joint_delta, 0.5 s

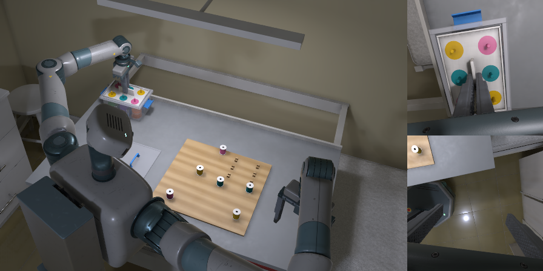R joints 25 113 1 120 -58 101 -151, 334 -502 363, 0 0 -100, 0 -100 0, 128. L joints 95 63 -97 75 -92 86 -58, 647 588 126, 6 7 -100, -94 -34 -8, 5. Torso joints 680. Base. Camera -430 -724 1431, 57 44 -69, 64 -77 4

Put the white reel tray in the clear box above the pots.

R501500499500500500500500 L455477505424544486445495 B500500500
